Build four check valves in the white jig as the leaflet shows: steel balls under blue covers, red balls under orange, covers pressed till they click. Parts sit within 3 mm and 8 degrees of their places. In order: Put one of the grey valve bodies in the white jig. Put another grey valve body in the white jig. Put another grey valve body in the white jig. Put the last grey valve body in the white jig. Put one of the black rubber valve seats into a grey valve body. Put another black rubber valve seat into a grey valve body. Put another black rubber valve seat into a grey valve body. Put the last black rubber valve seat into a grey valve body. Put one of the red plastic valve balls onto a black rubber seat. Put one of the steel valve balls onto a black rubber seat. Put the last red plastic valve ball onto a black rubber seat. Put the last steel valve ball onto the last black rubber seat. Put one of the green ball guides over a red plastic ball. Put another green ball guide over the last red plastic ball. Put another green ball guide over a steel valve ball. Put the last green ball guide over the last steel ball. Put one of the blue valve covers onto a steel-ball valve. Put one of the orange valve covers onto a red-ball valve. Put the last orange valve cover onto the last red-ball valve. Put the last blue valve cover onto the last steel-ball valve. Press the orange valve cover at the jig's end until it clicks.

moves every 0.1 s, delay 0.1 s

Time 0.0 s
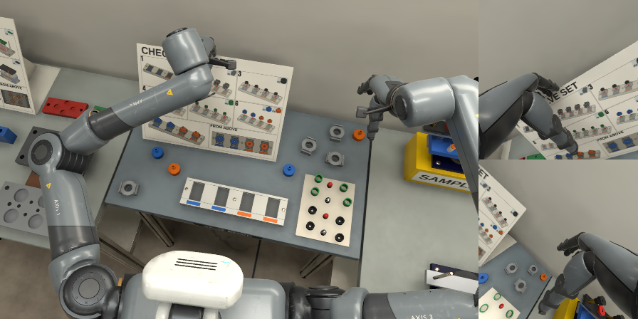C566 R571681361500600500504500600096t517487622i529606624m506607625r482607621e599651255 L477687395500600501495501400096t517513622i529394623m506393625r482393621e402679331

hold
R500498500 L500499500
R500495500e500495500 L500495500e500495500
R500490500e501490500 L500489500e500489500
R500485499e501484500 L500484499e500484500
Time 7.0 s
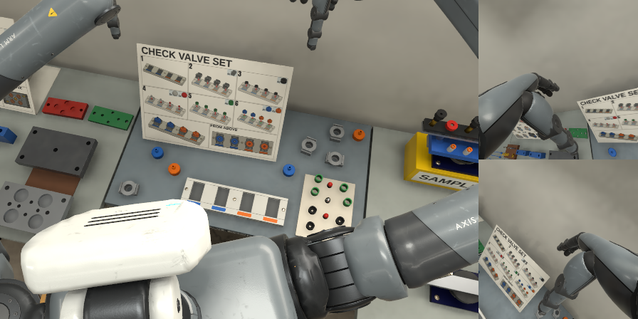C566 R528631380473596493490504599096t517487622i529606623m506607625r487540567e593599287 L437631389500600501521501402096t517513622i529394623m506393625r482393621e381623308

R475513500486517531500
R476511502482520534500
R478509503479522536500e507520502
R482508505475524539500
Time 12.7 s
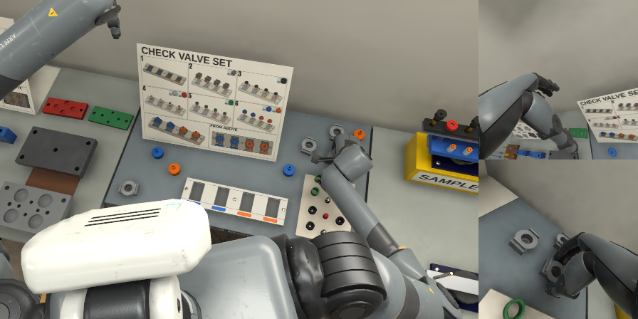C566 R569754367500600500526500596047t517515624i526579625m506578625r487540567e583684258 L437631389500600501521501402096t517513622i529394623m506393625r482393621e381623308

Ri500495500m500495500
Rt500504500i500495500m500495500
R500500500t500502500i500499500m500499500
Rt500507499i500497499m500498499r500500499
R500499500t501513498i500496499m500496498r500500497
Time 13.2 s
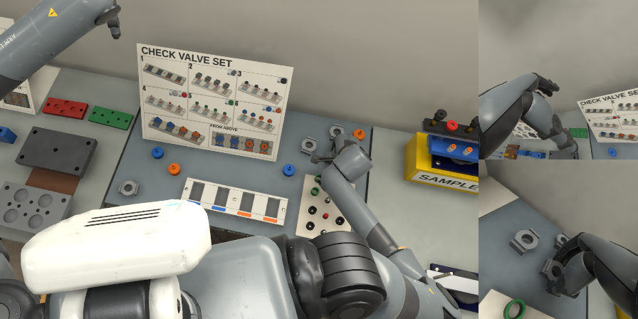C566 R569754367500600500526500596040t517517624i526574625m506573625r487540567e583685258 L437631389500600501521501402096t517513622i529394623m506393625r482393621e381623308

R500495500t501514497i500494499m500494498
R499488499500498500500t501514497i499493499m500493498r500500497
R492480497500492500500i499492499r500500497
R483475495500487500500r500500497
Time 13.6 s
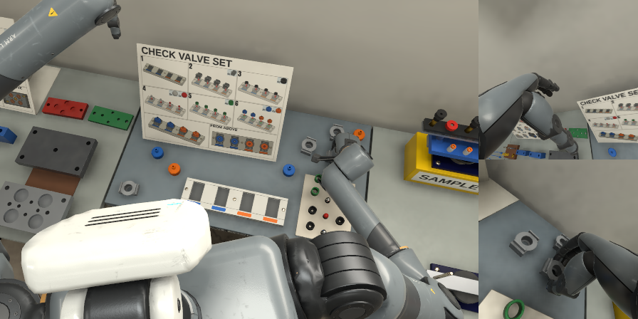C566 R569751367500600500525500597038t517519623i526574625m506574624r487540564e584684257 L437631389500600501521501402096t517513622i529394623m506393625r482393621e381623308

R471478493500483500500t501513498r500500497
R462486490499482500500t501511499i500494499r500500497
R457493489499481500500t501510499i500495499m500494499e509490505
R456497489500481500500t501512498i500494499r500501497e507492507
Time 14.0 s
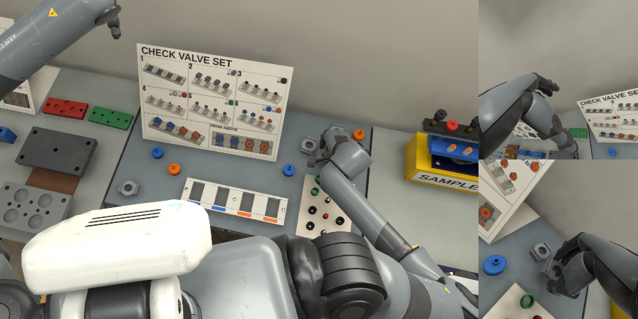C566 R557742364501600500502500600038t517519623i526573625m506573624r487540560e590677257 L437631389500600501521501402096t517513622i529394623m506393625r482393621e381623308

R457500489500481500500t501514498m500494499
R457501488500481501500i500494499m500493498
R457501488500481501500r500501499
R457500489500481501500
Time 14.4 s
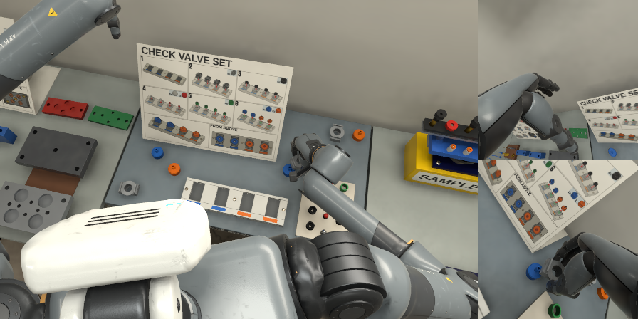C566 R538742359501600501473499596038t517519624i526573625m506573625r487541557e592675261 L437631389500600501521501402096t517513622i529394623m506393625r482393621e381623308

R457501489499482501500
R457501489499482500500
R458501489500481500500
R457501488500481501500
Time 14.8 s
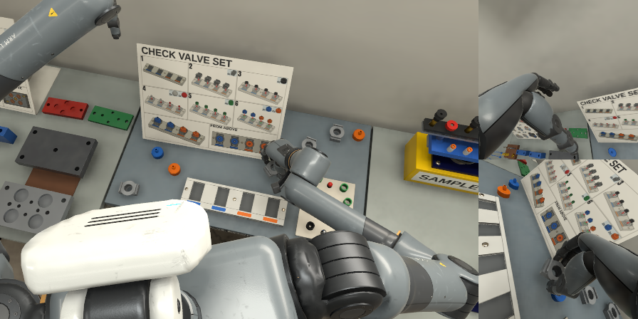C566 R521742355501600501451500587038t517519624i526573625m506573625r487542557e591676268 L437631389500600501521501402096t517513622i529394623m506393625r482393621e381623308

R457501488500481501500
R457501489500481501500
R457501490500482501500
R458500490499482501500
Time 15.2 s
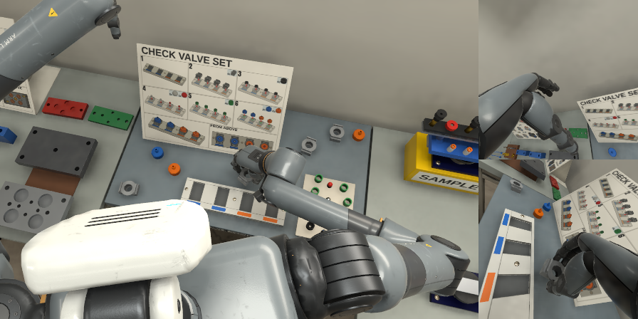C566 R500743349500600502425499566038t517519624i526573625m506573624r487542557e588679278 L437631389500600501521501402096t517513622i529394623m506393625r482393621e381623308

R457500489499481500500
R457501489500481501500
R458501489500482501500
R460501490500483501500
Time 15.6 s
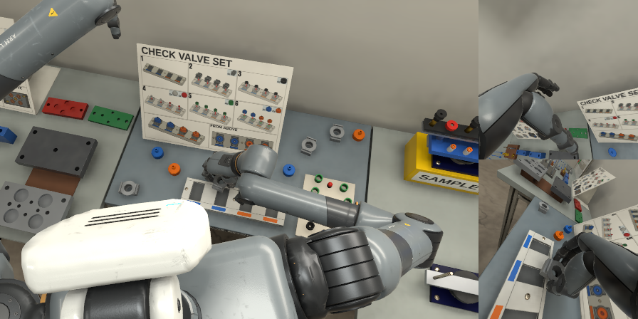C566 R481743344500600501410499543038t517519624i526573625m506573624r487542557e581683290 L437631389500600501521501402096t517513622i529394623m506393625r482393621e381623308

R468503492500486500500
R478505494500490500500
R489503497499495501500
Rt502512498m500494498r500501500
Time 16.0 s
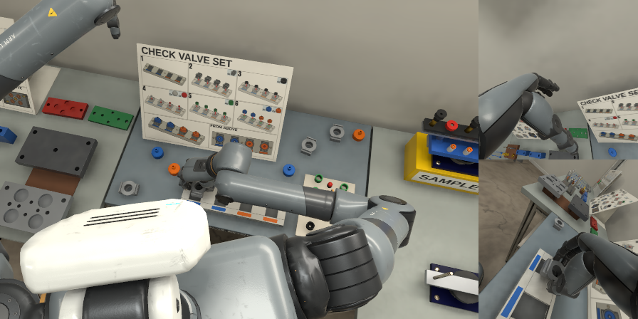C566 R466744340500600502403499522038t517519624i526573625m506573624r487542557e572686300 L437631389500600501521501402096t517513622i529394623m506393625r482393621e381623308

Rt502510499i500495500m500495499
Ri500495499
R499500500
R498504499500501500500
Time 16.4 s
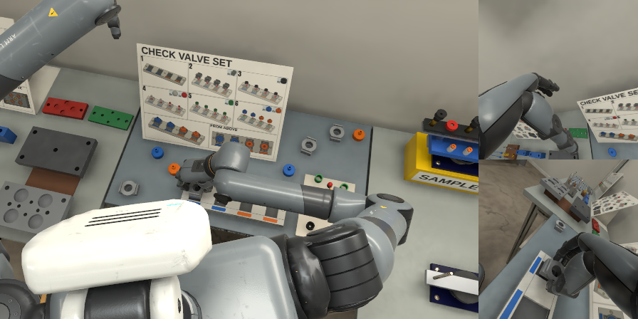C566 R466745340499600501402499521038t518518624i526573625m506573625r486543557e572686300 L437631389500600501521501402096t517513622i529394623m506393625r482393621e381623308

R498507498501502500500
R499507499501502500500
R500506500
R501506500
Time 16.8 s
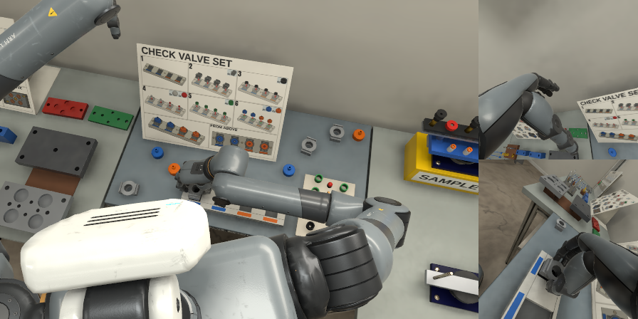C566 R465747340499600502403499523038t518518624i526573624m506573625r486543557e571687299 L437631389500600501521501402096t517513622i529394623m506393625r482393621e381623308

R501505500
R500503500
hold
Rt500511498
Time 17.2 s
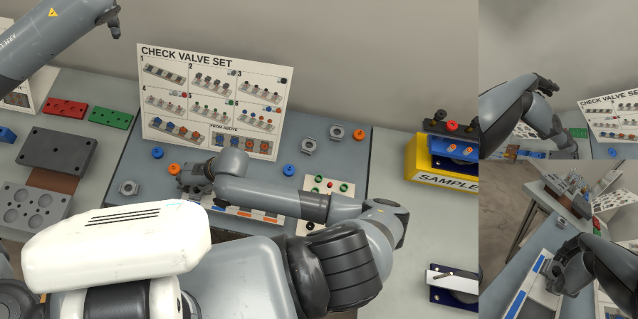C566 R465749340499600501403499523038t518518624i526573624m506573625r486543557e570688298 L437631389500600501521501402096t517513622i529394623m506393625r482393621e381623308

hold
Re501497504
Re505487517
R500500501500501500500e507476528
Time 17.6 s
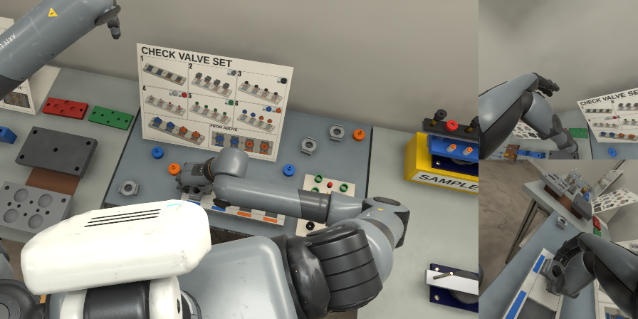C566 R465749340499600501403499523038t517518624i526573624m506573625r486543557e571687299 L437631389500600501521501402096t517513622i529394623m506393625r482393621e381623308

Re506471532
Rt501512498e503470531
R501499501t501510499e500471529
Rt501511498e498471527
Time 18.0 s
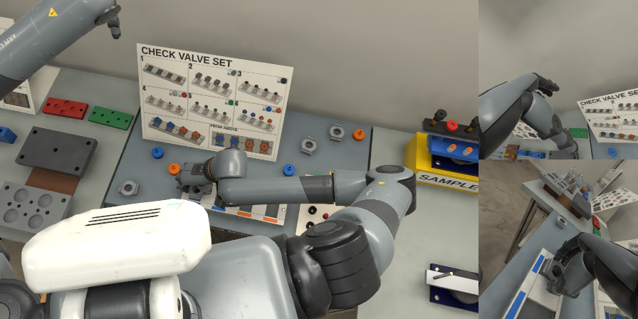C566 R465749340499600502403499524038t517518624i526573624m506573625r486543557e573676312 L437631389500600501521501402096t517513622i529394623m506393625r482393621e381623308

R500499501e495472526
R500500502500501500500t501512498m500494498e493473524
R500500502t501513498i500494499e491476521
Rt501514498m500493498e491476519
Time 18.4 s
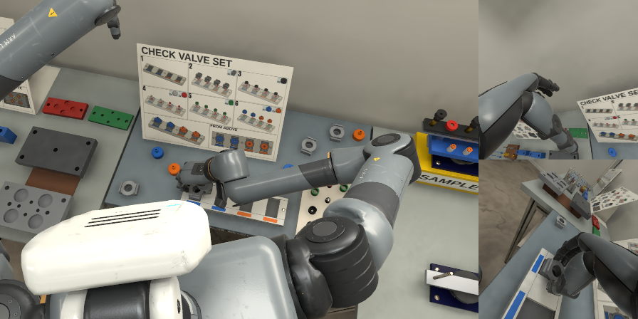C566 R465749339499600501403499524038t517518624i526573624m506573625r486543557e571664323 L437631389500600501521501402096t517513622i529394623m506393625r482393621e381623308

Rt501507499i500497500m500497499e492481515
R500499502500499500500t500499500i500501500m500500501
Rm500501500
R500500501500500500500t500498500i500502500m500502500
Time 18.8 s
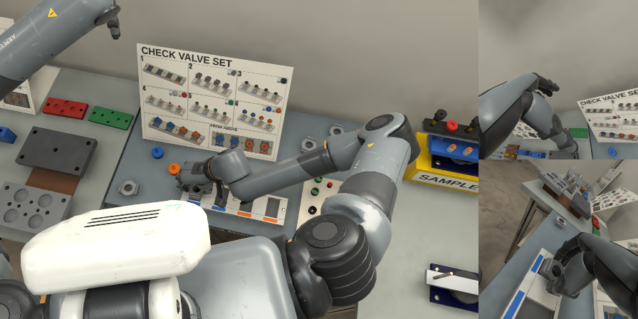C566 R465749340499600501403499523040t517517624i526574625m506574625r486543557e568656329 L437631389500600501521501402096t517513622i529394623m506393625r482393621e381623308

R500501500500501500500t500498500i500502500m500503500
Rt500497500i500503500m500503500
R499497500t500493500i501507500m500508500r500499504
R499492499t500495500r500499505
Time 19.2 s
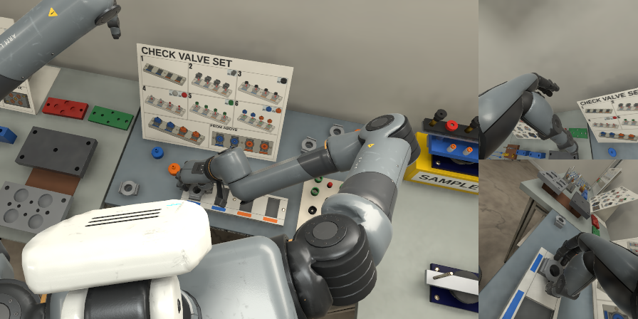C566 R465749340499600501403499524046t517514624i526577625m506577625r486543557e568657329 L437631389500600501521501402096t517513622i529394623m506393625r482393621e381623308

R497488499500503500500r500499505
R493484500500510500500i500502500r500499505
R488485500500515500500r500499505
R481489500500516500500r500499504
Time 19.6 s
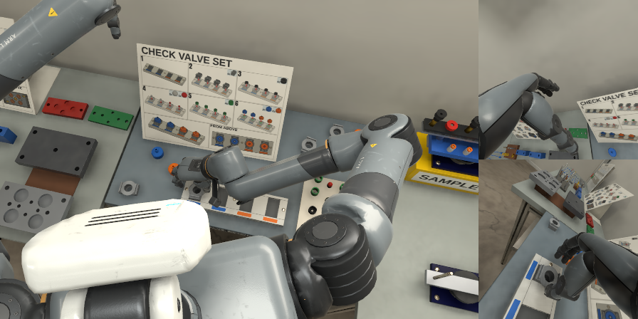C566 R463743340499600501406499533056t517510624i527583625m506583625r487541563e569656328 L437631389500600501521501402096t517513622i529394623m506393625r482393621e381623308

R476495501500517500500
R474499502500517500500
R474501502500517500500
R475502501501517500500e472522500
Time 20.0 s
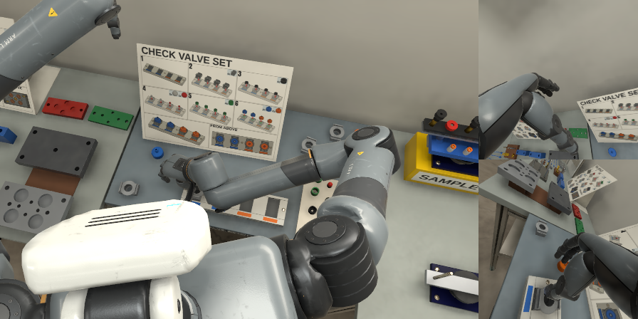C566 R453741341499600500417499556056t517510624i527583625m506583625r487541566e562665328 L437631389500600501521501402096t517513622i529394623m506393625r482393621e381623308

R475503501501517499500
R475502501501517500500
R475502501500518500500
R474502501500517500500
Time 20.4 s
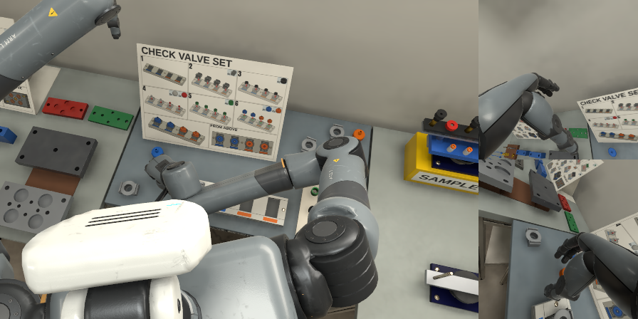C566 R442742341500600501435499576056t517510624i527583625m506583625r487541566e550675327 L437631389500600501521501402096t517513622i529394623m506393625r482393621e381623308

R474503501501517500500
R475503501501517500500
R475502501501517500500
R475502501501517500500e461508491
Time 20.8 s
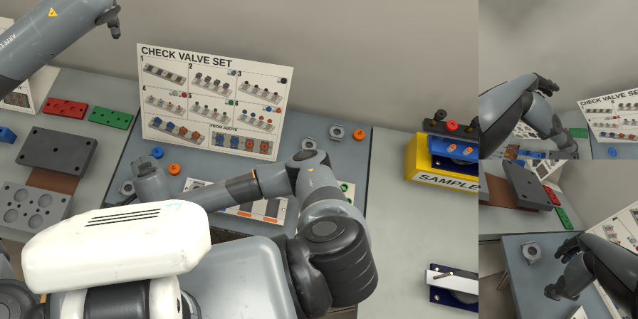C566 R430743342500600501458499591056t517510624i527583625m506583625r487541566e535683323 L437631389500600501521501402096t517513622i529394623m506393625r482393621e381623308

R475502501500517500500e460502493
R474503501500517500500e459499493
R477504501501516500500
R481505501501514500500
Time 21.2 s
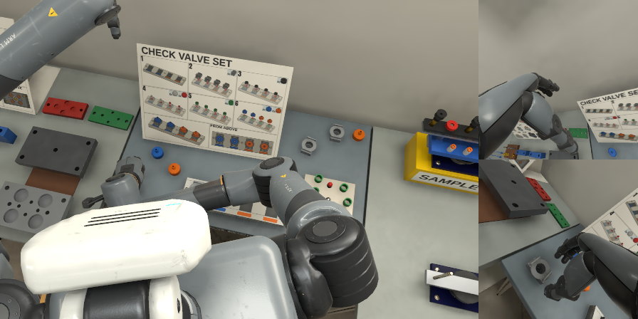C566 R419744342500600500482499598056t517510624i527583625m506583625r487541566e518684320 L437631389500600501521501402096t517513622i529394623m506393625r482393621e381623308

R487504501500510500500
R495502500500505500500
hold
hold
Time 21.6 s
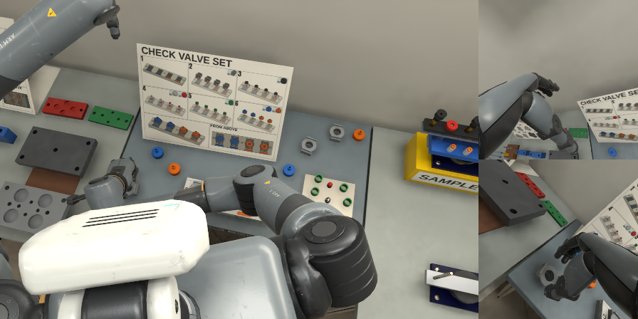C566 R415746342500600501495499600056t517510624i527583625m506583625r487541566e508685315 L437631389500600501521501402096t517513622i529394623m506393625r482393621e381623308

hold
R499512498t500505500i500495500m500495500
R499523497500499500500
R499517498t500505500i500495500m500495500
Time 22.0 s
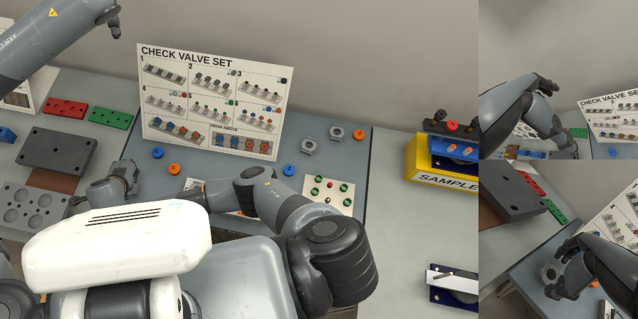C566 R415749342500600501495499600052t517512624i527581625m506581625r487541566e507685315 L437631389500600501521501402096t517513622i529394623m506393625r482393621e381623308

Rt500504500i500495500m500494500
R501500500t500504500i500495500m500494500
Rt500504500i500495500m500494500
Rt500504500i500495500m500494500
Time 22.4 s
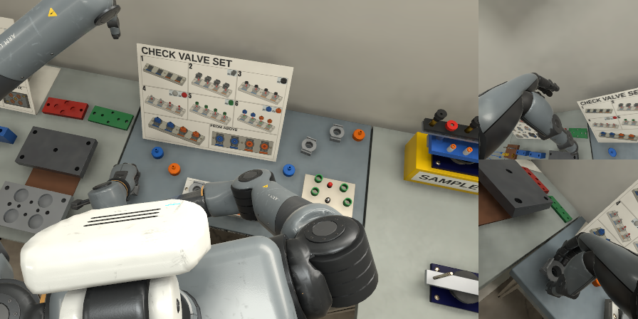C566 R415752342500600501494499600041t517517624i526575625m506574625r487541566e507686313 L437631389500600501521501402096t517513622i529394623m506393625r482393621e381623308

Rt499500500i500499500m500499500
Rt500505500i500498500m500498499
R500499500t501511498i500496499m500496498r500500497
R500495500t501515498i500494499m500494498
R502490500500498500500
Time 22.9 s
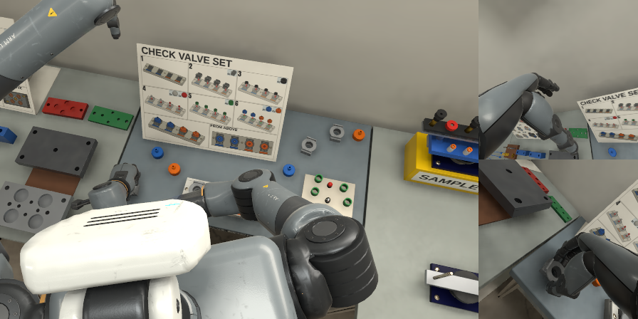C566 R415752342500600501494499600039t517517624i526574625m506572625r487541566e507686313 L437631389500600501521501402096t517513622i529394623m506393625r482393621e381623308

R510487499500492501500t501514498i499492499m500492498r500500497e519497513
R519486498500486501500e533496519
R527488497500483500500r500500497
R531491496500482500500r500500497
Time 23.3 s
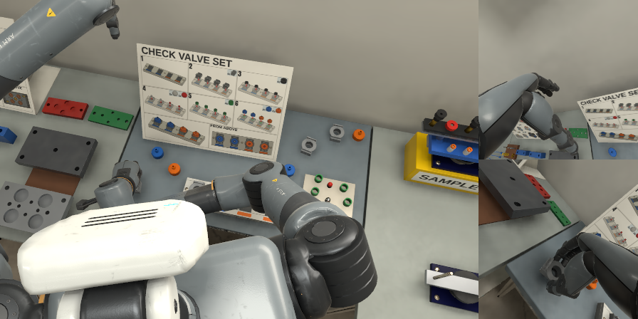C566 R419747341499600501483499598038t517518624i526573625m506572625r487541562e515685318 L436631389500600501521501402096t517513622i529394623m506393625r482393621e381623308

R531494496499482500500
R531495497499482499500r500501497
R531495497500482499500e543484511
R531495496500481500500e542480510
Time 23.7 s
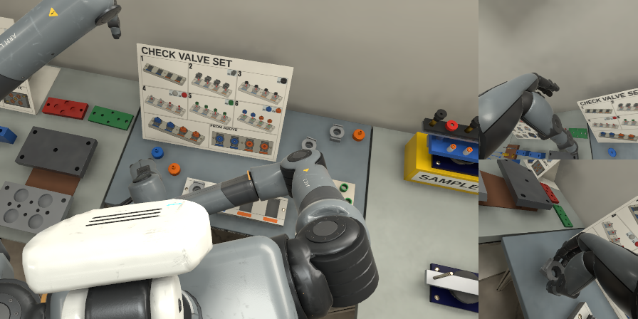C566 R432744340500600501457499590038t517518624i526573625m506572625r487541559e534682324 L437631389500600501521501402096t517513622i529394623m506393625r482393621e381623308

R531495497499482500500r500501499e541479507
R532495497499482500500e539478504
R532495497499482500500e538475503
R531495497499482500500e536473501
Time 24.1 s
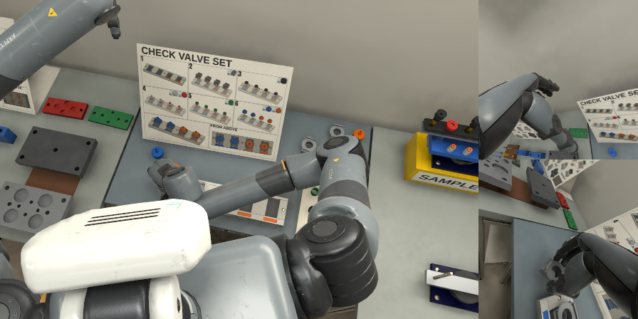C566 R446742338500600501433499574038t517518624i526573625m506572625r487542557e552673327 L437631389500600501521501402096t517513622i529394623m506393625r482393621e381623308

R531495497499482500500e534472499
R531495497500482500500e531471498
R531495497500482500500e528470497
R532496497499482500500e525468496
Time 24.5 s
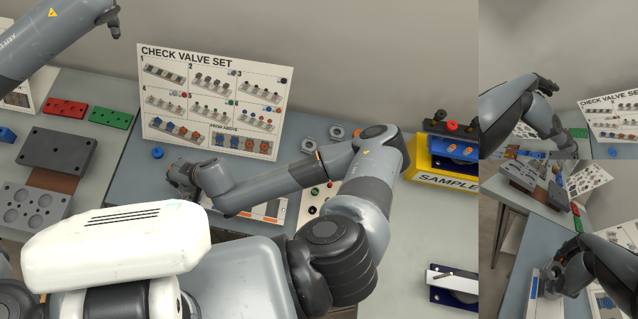C566 R460740337499600501415499553038t517518624i526573625m506572625r486542557e567661327 L437631389500600501521501402096t517513622i529394623m506393625r482393621e381623308

R532497497499482500500e522467496
R531500497500482500500e517468497
R530504497500482500500
R528509498499483500500
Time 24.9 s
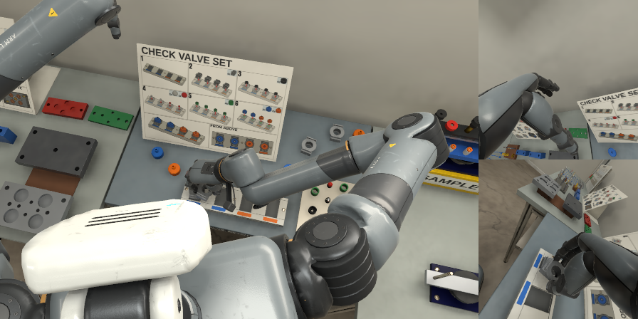C566 R473739336499600501405499531038t517518624i526573625m506572625r486542557e577647325 L437631389500600501521501402096t517513622i529394623m506393625r482393621e381623308

R520514499499485500500
R512516500500488500500
R505510500500493499500
hold
